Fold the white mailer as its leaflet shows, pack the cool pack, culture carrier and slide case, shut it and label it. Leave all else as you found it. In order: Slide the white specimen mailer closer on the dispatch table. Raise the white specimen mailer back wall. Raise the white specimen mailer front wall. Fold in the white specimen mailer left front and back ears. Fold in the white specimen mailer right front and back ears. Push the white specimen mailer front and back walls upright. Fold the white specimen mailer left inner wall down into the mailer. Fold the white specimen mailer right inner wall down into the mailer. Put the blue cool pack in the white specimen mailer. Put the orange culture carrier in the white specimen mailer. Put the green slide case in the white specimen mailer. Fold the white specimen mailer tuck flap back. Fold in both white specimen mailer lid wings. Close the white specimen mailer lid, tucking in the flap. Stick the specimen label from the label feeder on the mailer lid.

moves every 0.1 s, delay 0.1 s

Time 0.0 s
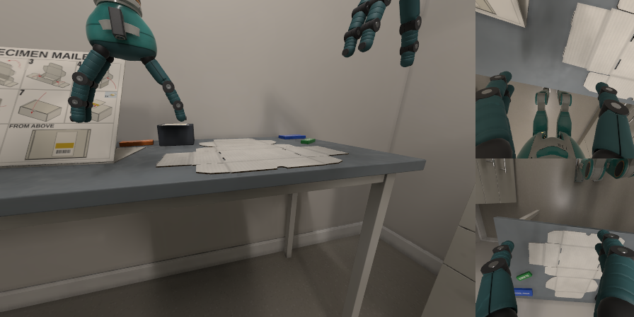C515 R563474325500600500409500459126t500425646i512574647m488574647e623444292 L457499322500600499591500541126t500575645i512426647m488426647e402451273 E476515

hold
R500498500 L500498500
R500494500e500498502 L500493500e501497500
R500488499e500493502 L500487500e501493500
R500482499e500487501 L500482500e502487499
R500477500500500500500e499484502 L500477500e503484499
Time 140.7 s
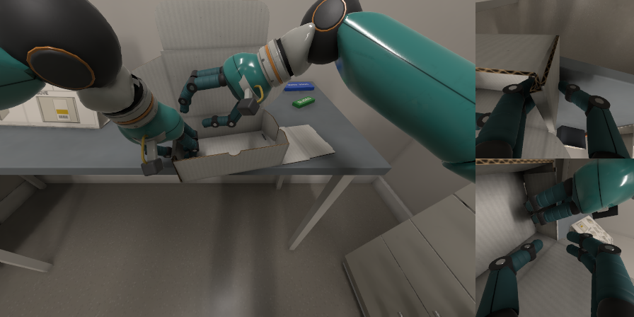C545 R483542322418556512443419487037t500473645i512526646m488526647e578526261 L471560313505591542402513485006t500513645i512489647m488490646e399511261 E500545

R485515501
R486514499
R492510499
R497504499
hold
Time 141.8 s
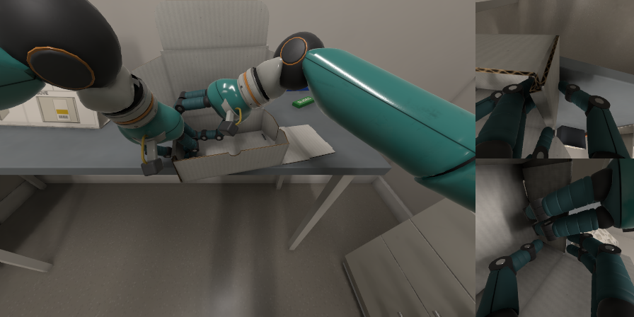C545 R476551323418556512443419487037t500473646i512527646m488526647e572528260 L471560313505591542402513485006t500513645i512489647m488490646e399511261 E500545

R501510500i500498500
R501509500i500495500
R501509500i500492500
R500509500i500490499
R500510500i500488499m500496500
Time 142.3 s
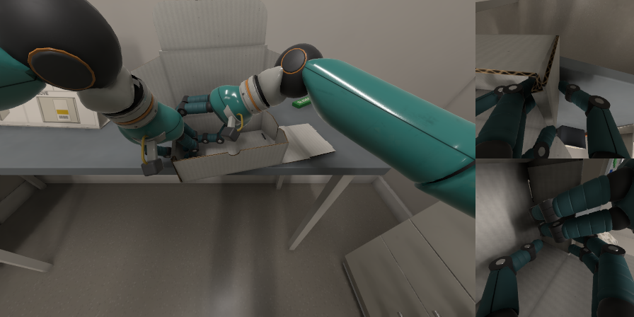C545 R477553323417555512444418487043t500473646i512535647m488530647e572529259 L471560314505591542402513485006t500513645i512489647m488490646e399511261 E500545

R500510500i500486498
R500510500i500484498m500494499
R500510500i500482497m500493499
R500511500i500480497
Ri500479497m500492499
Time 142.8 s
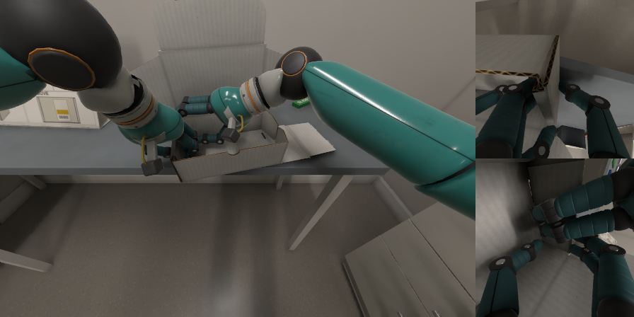C545 R477553323417554512445418486043t500473646i512535647m488530647e572529259 L471560314505591542402513485006t500513645i512489647m488490646e399511261 E500545

Ri500477496m500491499
Ri500476496
Ri500475495m500490499
Ri500474495
Ri500474494m500490499 Lt500496499i500503499m500504498
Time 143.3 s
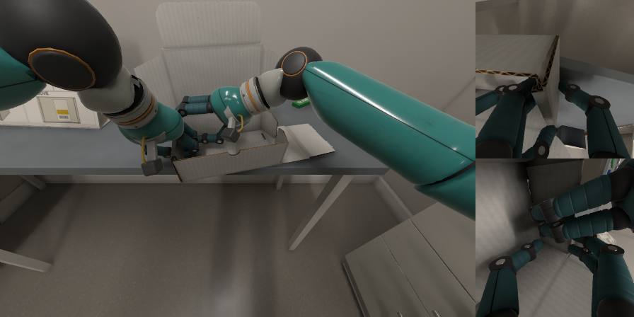C545 R477553323416554512445417487041t500473646i512533647m488528647e572529259 L471560314505591542402513485006t500513645i512489647m488490646e399511261 E500545

R500509500499499495500i500473494 Lt500493497i500505498m500506497
R500505500498498494500i500473493 L500500501t500491497i500506498m500507497
R501503499498498494500i500473493
R501501499498497494500m500494499 Li500506498m500507497
R502502500498496493500i500477493m500496499
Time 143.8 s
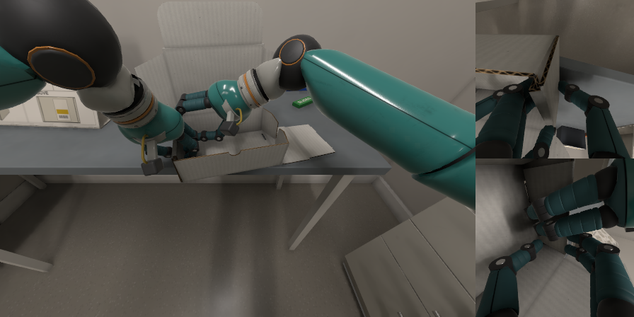C545 R476551323418557509443419487034t500473646i512525647m488522646e572527261 L471560313505591542402513485005t500512645i512489647m488490646e399511261 E500545

R504505501498495493500m500499499 L500499501
R505507501498496495500i500482493m500502500 L500499501501500500500
Rm500503500 Lt500493497m500509496
Ri500483493m500504500
Ri500483493m500504501
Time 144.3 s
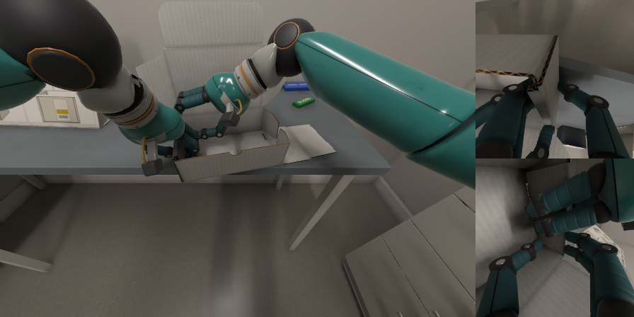C545 R476551323421562502439422486033t500473646i512523646m488522646e571524266 L471560313506590542402513485005t500512645i512489647m488490646e399511261 E500545

Rt500499500i500485494m500505501
R504505499500501498500i500486494m500504501
R504502499501501498500i500486495
R504501499501501499500t500499500i500487495m500502500
R503499500501502499500i500489496
Ri500492498 L499500500500500500500
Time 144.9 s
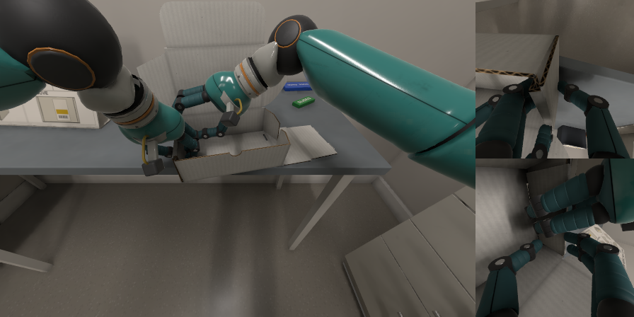C545 R477550323422562504438423486035t500472646i512521644m488527647e571524265 L471560313506590542402513485005t500512645i512489647m488490646e399511261 E500545

Ri500494499
Ri500496499
Ri500497500
Ri500499500
R501507500i500500501 Lt500494497i500505498
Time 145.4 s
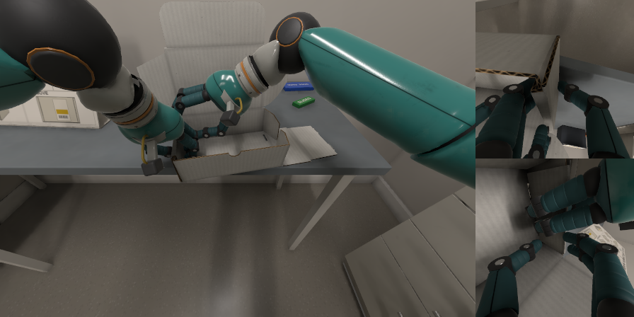C545 R477550323422563505437423486036t500471646i512521645m488528646e572524265 L471560314505590542402513486005t500512645i512490647m488490646e399511261 E500545

R501513500i500501500 Lt500496498i500504499m500507497
R500516499i500500501
R500518499500500499500i500496500 L500500500t500494498i500503499
R499516499i500491499 Lt500492497m500504498
R500514499i500485498 Lt500490496
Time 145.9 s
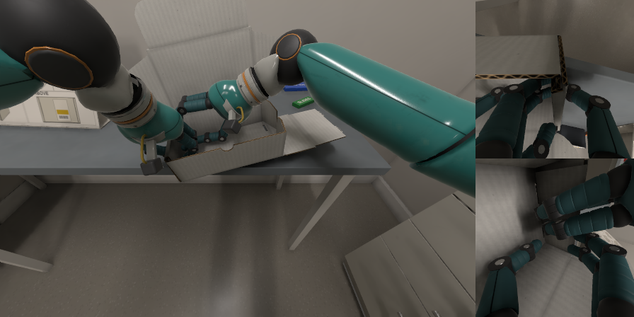C545 R477554323421561505439422486045t500471646i512538648m488528646e572525264 L471559314506590542402513485006t500515646i512491646m488493645e399511261 E500545

R500513500i500480497 Lt500488495
R501514500t500501500i500488499 Li500503500m500503499
R500516499t500510497i500490498m500493498 L501501500
R500517499t500518494i500483497m500486496
R499516499t500519492i500478497m500484495
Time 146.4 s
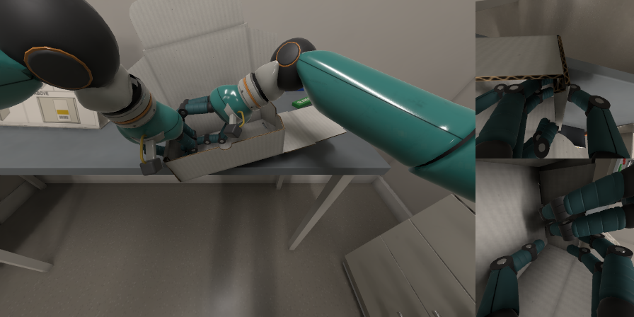C545 R478555323420560505440422486040t500478644i512544646m488525645e571526263 L470559314505590542402513485005t500515646i512491646m488493645e398511261 E500545

R497515498t500510496i500478498m500491497
R497515498t500499501i500481500m500500501
R498517499t500490504i500485500m500506503
Rt500488505i500487501m500508503
Rt500487504i500489501m500508502
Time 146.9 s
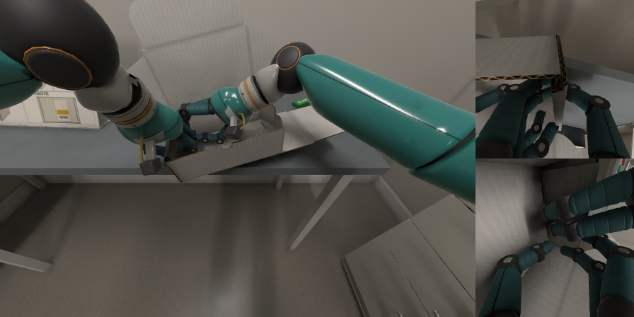C545 R478556323420560505440421486026t500489641i512547645m488517644e571526263 L470559314505590542402513485005t500515646i512491646m488493645e398511261 E500545

Rt500488503i500490502
Rt500490502i500491502m500505501
Rt500491501 Lt500487494i500503499m500504498
R497512498t500492501i500489502m500503501 Lt500479490i500508497m500509496
R497506498t500491501i500486502m500503500 Lt500474485i500514494m500514493
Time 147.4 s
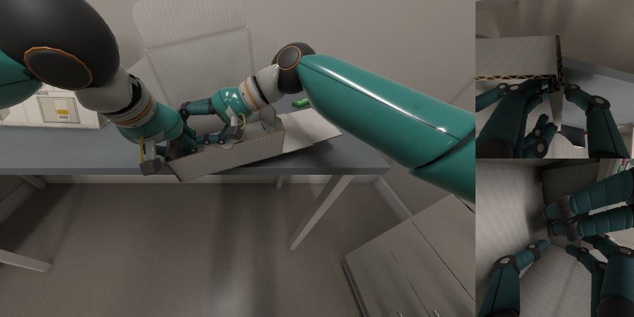C545 R478556323420560505440421486039t500480644i512547644m488525646e571526263 L470559314505590542402513485005t500514645i512491646m488493645e398511261 E500545

R496501498t500491501i500483502m500504500 Lt500474485
R496497498t500493501i500482502 Lt500474485m500514493
R498493498t500502500i500498501m500499500
R499492499t500510498i500497500m500494499
R499490499501500496500t500515496i500496499m500489498
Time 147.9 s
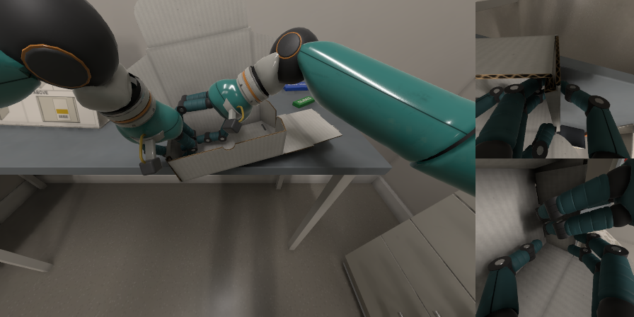C545 R478553323422562505438423486043t500473645i512538647m488528646e572525264 L470559313506591542402513485003t500513645i512492646m488493645e399511260 E500545

R500489499502501494500t500495501i500490500m500503501
R502489500503501494500t500490502i500492500 Lt500480490i500513494m500515493
R503491500502501493500 Lt500483492i500511495m500512494
R501494500502500490500i500498500m500503500 Li500511496
R499498500502500488500
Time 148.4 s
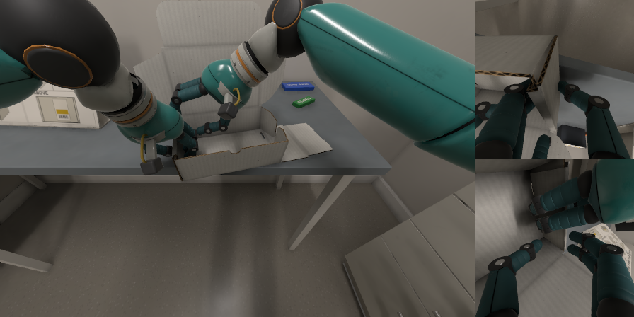C545 R478547323428569509431430484040t500472645i512530647m488528647e573522267 L471559314506590542402513486004t500512644i512491647m488492645e399511261 E500545

R499501501502500486500
R498502501502499486500
R498501501502499486500
R499501500502500486500
R500500500502500490500
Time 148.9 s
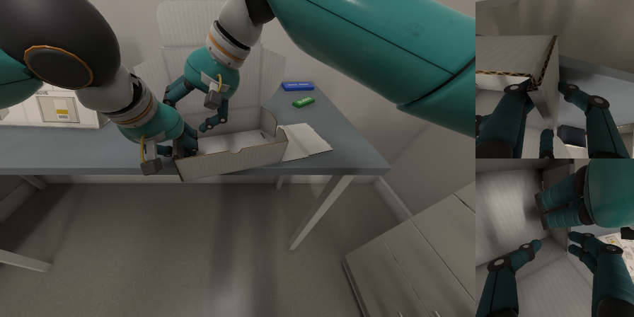C545 R478547324450586512414452481042t500470646i512529647m488529646e568515275 L471559314505590542402513485004t500512644i512490647m488491645e399511261 E500545

R500501500
hold
hold
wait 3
L499501500
hold
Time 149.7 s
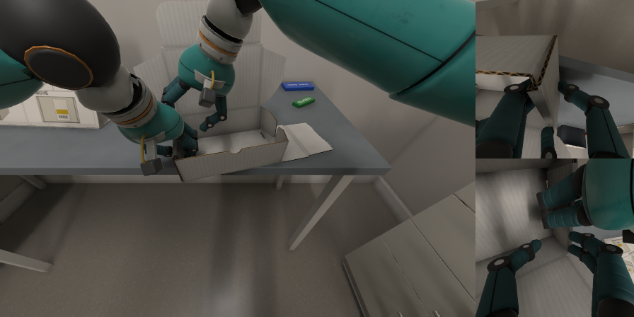C545 R478547324455588513412458480042t500470646i512529647m488529646e566512277 L471559314506590542402513485004t500512644i512490647m488491645e399511261 E500545

hold
hold
R500504500
R501509500
R501512500
R501514500
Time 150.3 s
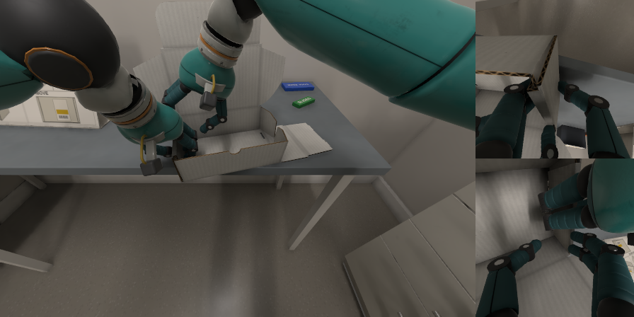C545 R478549324454588513412457480043t500470646i512532646m488529646e566513277 L470560314506590542402513485004t500512644i512490647m488491645e399511260 E500545

R502515500i500496500
R502516500i500494500 Lt500482491i500513494m500513494
R502516500i500491501 Lt500480489i500515493m500515493
R502517500i500490501m500496501 Lt500477488i500517492m500517492
R502517500i500488501m500494501 Lt500476487i500517492
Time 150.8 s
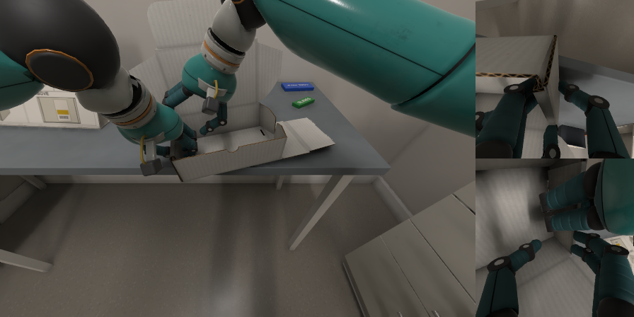C545 R478550324451586513413454479048t500470646i512536646m488533646e566514276 L470560314505590542402513485004t500512644i512491647m488492645e398511261 E500545

R502517500i500486500m500493500
R502517500i500483500m500491500
Ri500482500m500490499
R502518500i500481500m500489499
Ri500480499m500489499
Ri500479499m500489499
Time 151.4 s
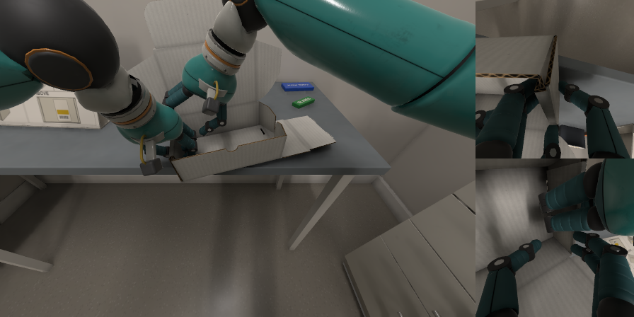C545 R478550324450586513414453479047t500470646i512536647m488533647e567514276 L470560314506590542402513485003t500512644i512491646m488492645e398511261 E500545

Ri500479498m500489499
Ri500479498m500489499
Ri500479498
Ri500479497 Lt500478488i500516493m500516492
Ri500479497 L500501500t500482491i500513495m500513494
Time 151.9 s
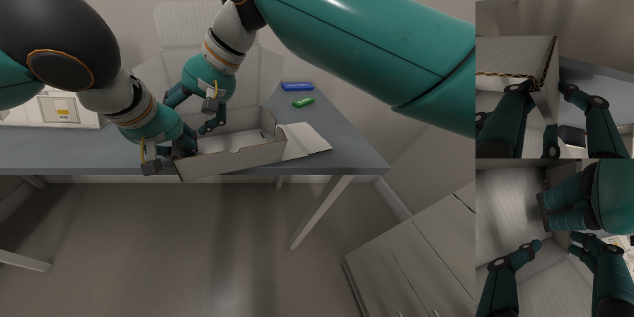C545 R477549324450586513414453479043t500470646i512532647m488529646e567514276 L470560314505590543402513485003t500512644i512491647m488492645e398511261 E500545

Lt500485493i500510496m500511495
L500502500t500487494i500509496m500509496
Ri500479497 Lt500489495i500508497m500508496
Rm500493500 L500503500t500490496i500507498
Lt500491496m500508497
R505520501 Li500506498
Rm500494500 Lm500507497
Lt500492497
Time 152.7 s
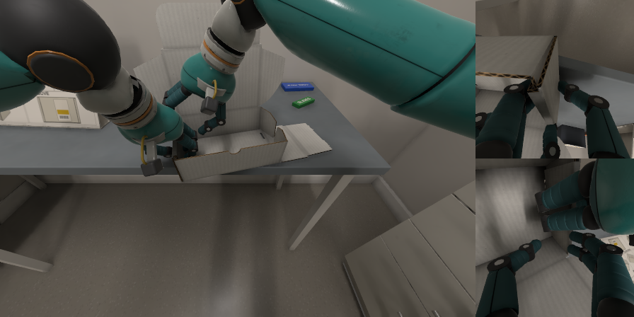C545 R477549324450586513414453479042t500470646i512530647m488528646e566514276 L470560314505590543402513485005t500512645i512490647m488491646e399511261 E500545

Ri500479496 Li500505498
Ri500478496m500495500
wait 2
R505515501m500496501
R505510501
R505508501
R506508501i500478495m500497500
R507511501
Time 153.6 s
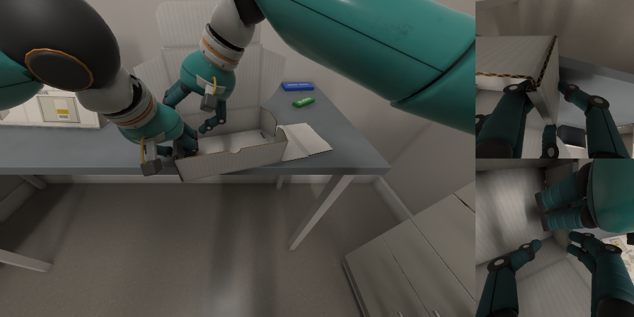C545 R478548324452587513413455480041t500470646i512529647m488527647e566514276 L471559314506590543402513486005t500512645i512490647m488491646e399511261 E500545

R507515502m500498500
R507518502m500499499
R507520502i500478494
R507521502m500499499
R507523501
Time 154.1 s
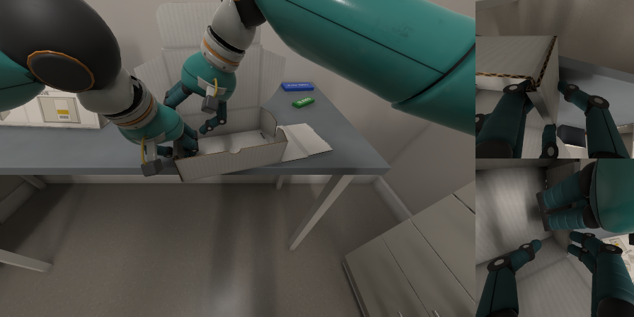C545 R478549324451586513414454479042t500470646i512531647m488528647e567514276 L471560314505590543402513486005t500512645i512489647m488490646e399511261 E500545

Ri500476494m500498500
R506522501i500475494
Ri500474494
Ri500473494
hold
Ri500472494
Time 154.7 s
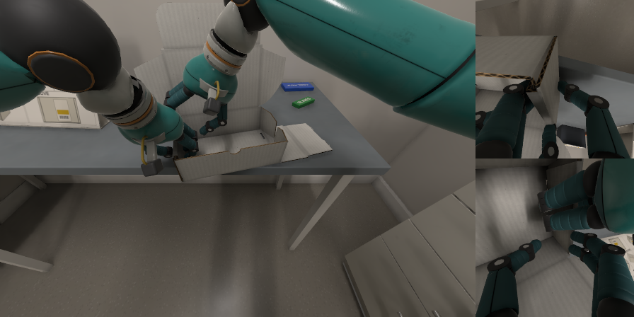C545 R478550324450586513414453479044t500470646i512532646m488530646e567515276 L470560314506590543402513485005t500512645i512489647m488490646e399511261 E500545

R506520501t500502500i500482497m500499501 Li500507498m500508497
R505511501t500504499i500492499m500497500 Lt500486494i500512496m500512495
R504498500t500506499i500494500m500496500 Lt500483492i500514494m500515493
R508482499499502496500
R515467498498504499500t500504499i500493499m500496499 Li500514494
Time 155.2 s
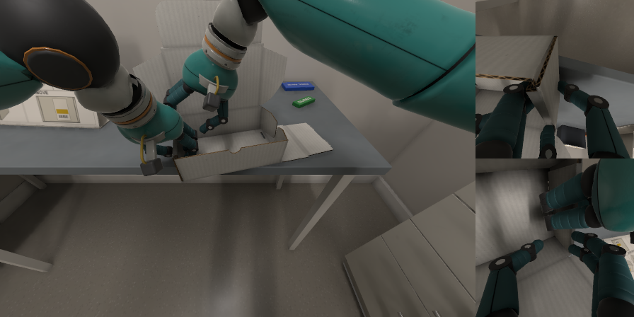C545 R479548323453588512412456481038t500475645i512532647m488528646e567513276 L471559314506590542402513486004t500511644i512490647m488491645e399511260 E500545

R527464493494508504500t500497501i500497500m500499500
R538471486490513508500
R543482485486518511500
R543490488484522513500 L500502499
R542497491482524514500
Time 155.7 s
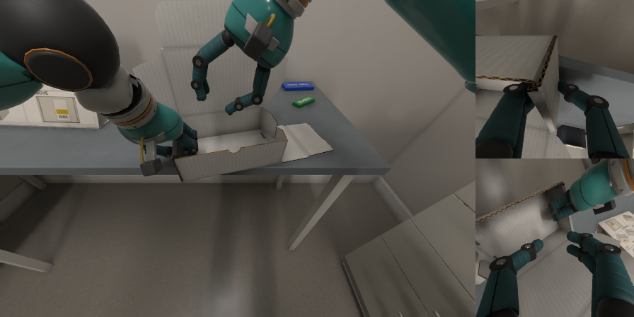C545 R497532318444582511418443510037t500473646i512527646m488527646e581514273 L471560314506590543402513486004t500511644i512490647m488491645e399511260 E500545

R541501492482524515500 L500501500
R541503492482524515500e523523459 L501501500500502500500
R541504491482525516500 L502501500500504500500t500484493m500514494
R539508490481525516500 L502501500500505500500t500489495i500510496m500510496
R538513490481525515500 L502501501500505500500
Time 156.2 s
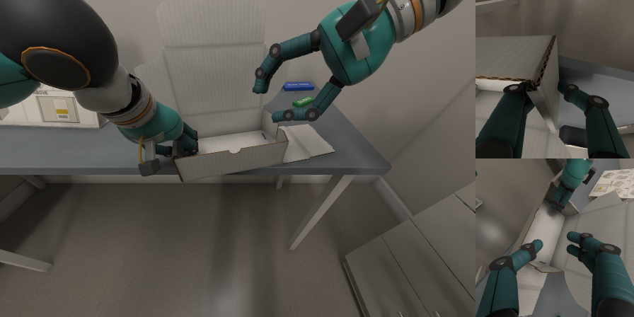C545 R517531314430569515450436558037t500473646i512527646m488526646e595526252 L471559313507590542402513488004t500511645i512490647m488491645e398510260 E500545

R537517489482525515500 L502501501500504500500
R536519488482525516500 L502501501500504500500
R535519487482525516500 L502501500500505500500
R535519487482524515500e494512450 L502501500499505500500
R532521480484522514500 L502502500499505500500
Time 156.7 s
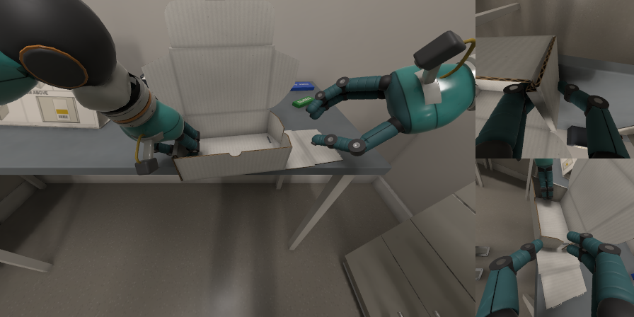C545 R540540307422553532509459591037t500473646i512527646m488526646e600535224 L472559314511590542401513498004t500512645i512490647m488491646e397509261 E500545

R528524471486520512500 L502502501500505500500
R526526464487518511500 L502501500500505500500
R525527461488516510500 L502501500500505500500
R524527460489515509500 L502501501500505500500
R523526461489515509500e480492448 L502501501500504500500
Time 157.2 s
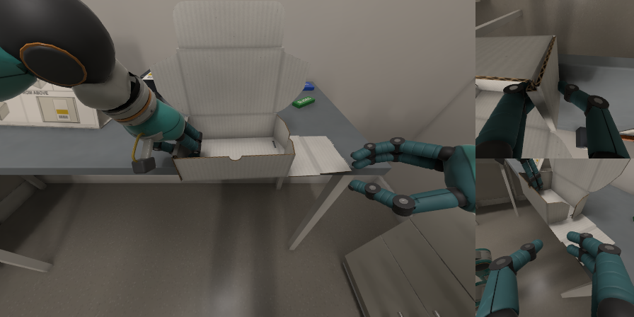C545 R555553290425547547548489587037t500473646i512527646m488526646e595537192 L473560314515590540401513507004t500512645i512490647m488491646e397508261 E500545

R516518473493510506500 L501501500500503500500
R506507489497504502500
hold
hold
hold
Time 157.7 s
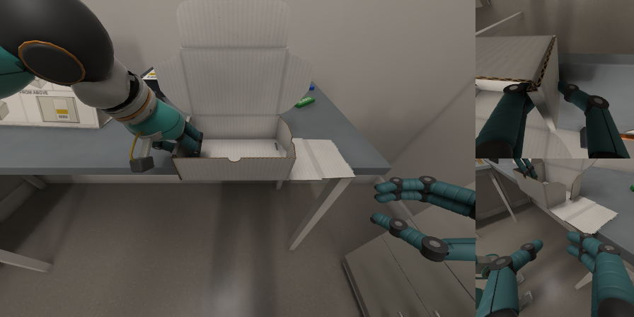C545 R561558281428546552559500581037t500473646i512527646m488526646e589534177 L474559315516590540401513511004t500512645i512490647m488491646e396507262 E500545

hold
R500496501 Lt500493497i500506497m500507497
R500492502500499501500 L500500500t500499500i500501500m500501500
R500494501 L500495500t500501500i500499500m500499500
L500487500t500502500i500498500m500497500
L501481499498497503500t500503500i500497500m500497500
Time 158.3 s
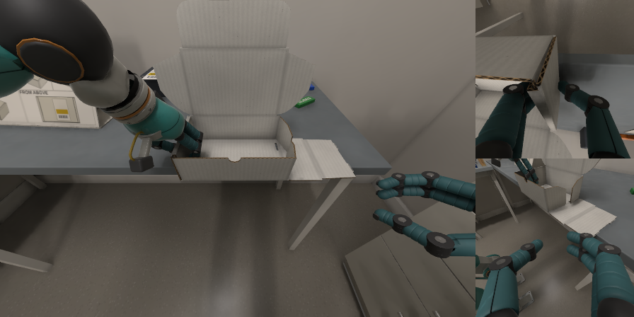C545 R561556281427545551558500582037t500473646i512527646m488526646e590534178 L474559314516590540401513511007t500513645i512488647m488490646e396507262 E500545

L501478499497495506500t500506500i500492500m500493500
L503477499497494507500t500516500i500485499m500485500
L502477499496494507500t500522500i500478499m500478500
L502477499497495505500t500526500i500474499m500473500
L502478499498497504500t500527500i500473500m500472500
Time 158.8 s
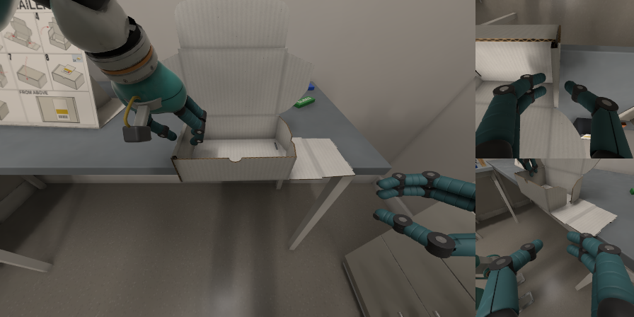C545 R561556281427545552558500582037t500473646i512527646m488526646e590534178 L474547314504593536400504502036t500528645i512475647m488476646e402502270 E500545

L503478499t500524500i500472500m500471500
L504479500499499501500t500528500i500472500m500473500
L508487500499500499500t500527497i500476498m500476498
L513496500498501498500t500528492i500473492m500473492
L515500500497501498500t500526485i500472486m500471486
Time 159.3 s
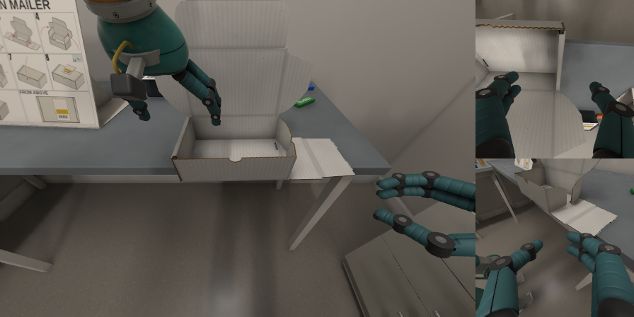C545 R561556281427545552558500582037t500473646i512527646m488526646e590534178 L477536314500594534400501499120t500570646i512433647m488433647e406498276 E500545

L515501499497500498500t500524482i500472483m500471483
L514501499498500497500t500517486m500481488
L514501500498501497500t500509492m500490493
L515501500498501498500
L515501500498501498500
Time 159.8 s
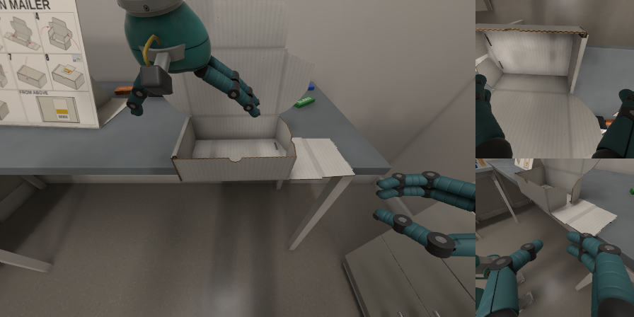C545 R561556281427545552558500582037t500473646i512527646m488526646e590534178 L485536313505595529400505500126t500602626i512399630m488399629e412499278 E500545

L515501500497501497500
L515501499497501497500
L514501499498500498500
L514501500498500498500
L514501501497501498500
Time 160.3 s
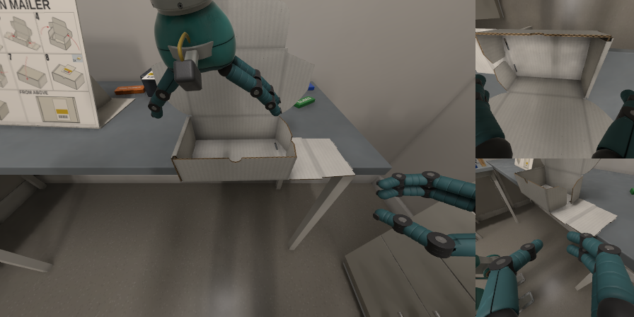C545 R561556281427545552558500582037t500473646i512527646m488526646e590534178 L493537313510596525400510501126t500602626i512399630m488398629e418500280 E500545

L515501501497501498500
L515501501497500498500
L515501501497500498500
L514501501498500498500
L514502501498501498500
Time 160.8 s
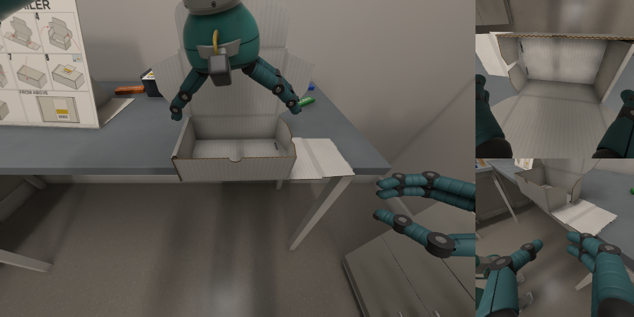C545 R561556281427545552558500582037t500473646i512527646m488526646e590534178 L501537314513597519401513501126t500602626i512399630m488398629e425500282 E500545

L514502501497501498500
L515501500497500498500
L515501501497500498500
L515502501497500498500
L514502501497500498500
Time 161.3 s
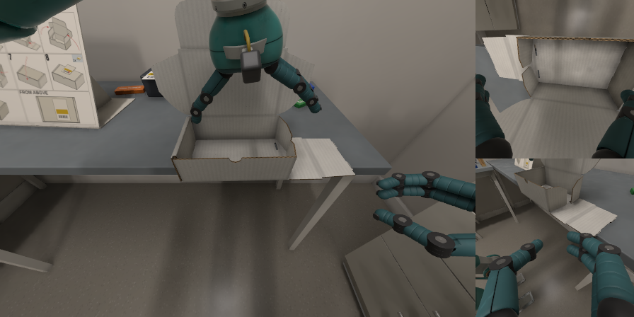C545 R561556281427545552558500582037t500473646i512527646m488526646e590534178 L510538314517598514401517501126t500602626i512399630m488398629e432501283 E500545

L514503501497501498500
L510510501498501496500
R500501500 L507518501498500494500
R499509501500502500500 L504522502497500494500
R499517503500504500500 L504522502497501493500
